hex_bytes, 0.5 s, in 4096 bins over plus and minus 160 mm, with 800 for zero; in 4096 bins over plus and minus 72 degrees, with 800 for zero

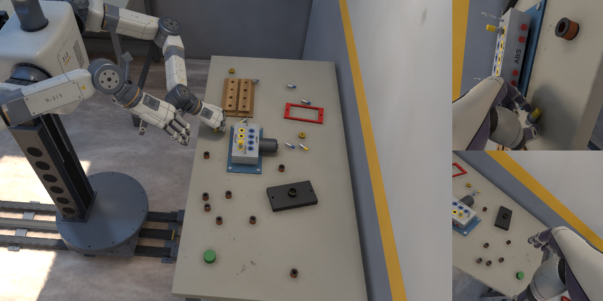R -159 772 692, 0 100 0, 100 0 -8, 96, tips 15 -12 123, 21 106 124, 4 106 125, -13 107 122, -28 104 102. L -29 1130 1046, 28 85 44, -85 1 52, 12, tips 14 -28 124, 15 -66 125, 6 -44 71, -10 -40 65, -22 -40 59. Base. Camera 1144, 0 77 63, 100 0 0

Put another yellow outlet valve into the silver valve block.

8008008008008008000008008008008008008008008008008008008008008008008667FF7F180F5D081CE218008008007FF80F80280180280F800800800800800800800800800
